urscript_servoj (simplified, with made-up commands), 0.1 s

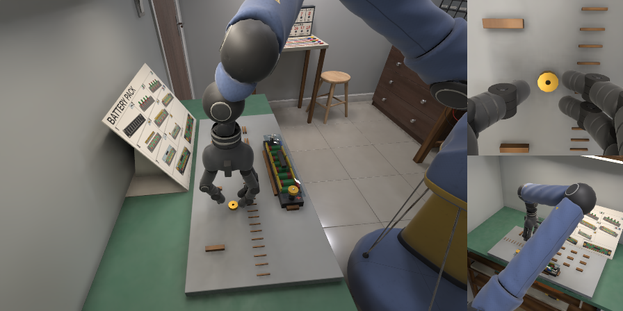R joints -40 139 32 104 -63 29 -6, 750 -414 888, 0 -1 -100, -84 54 -1, 31, tips 0 -27 177, 15 26 178, -15 26 178. Torso joints 468. Base. Camera 930 -92 1332, -40 -66 -64, -83 55 -5
servoj([-0.6900, 2.4192, 0.5635, 1.8143, -1.0984, 0.5087, -0.1119])
rq_move(203)
set_thumb([0.000, -0.027, 0.177])
set_index([0.015, 0.026, 0.178])
set_middle([-0.015, 0.026, 0.178])
set_torso([0.468])
set_base([0.000, 0.000, 0.0000])

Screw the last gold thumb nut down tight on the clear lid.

servoj([-0.6913, 2.4185, 0.5631, 1.8150, -1.0969, 0.5067, -0.1099])
set_thumb([0.000, -0.028, 0.177])
set_base([0.000, 0.000, -0.0003])
